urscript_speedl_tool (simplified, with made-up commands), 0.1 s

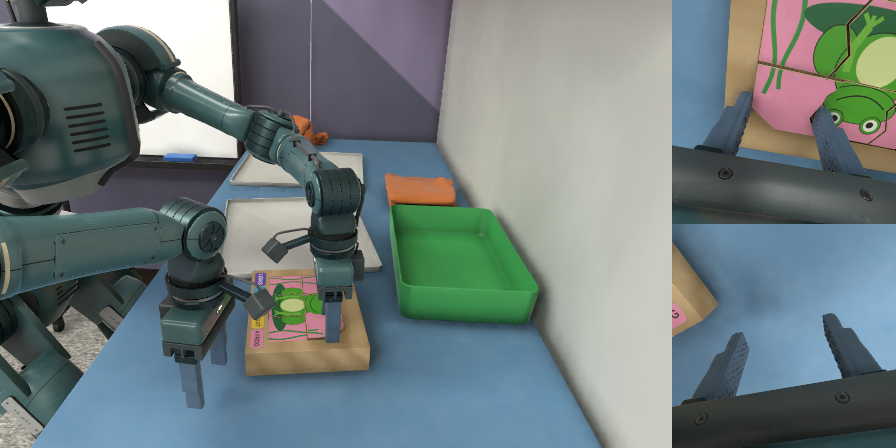R -152 444 493, 0 100 0, -15 0 -99, 69. L 4 444 617, 0 100 -1, -10 1 100, 56. Base. Camera 498, 1 42 91, 100 -3 0

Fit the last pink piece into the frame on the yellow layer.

right: speedl(in_tool([0.000, 0.000, 0.000, 0.00, 0.00, 0.00]), a=5)
right: rq_move(95)
left: speedl(in_tool([0.000, 0.000, 0.000, 0.00, 0.00, 0.00]), a=5)
left: rq_move(91)
set_base([0.000, 0.000, 0.00])
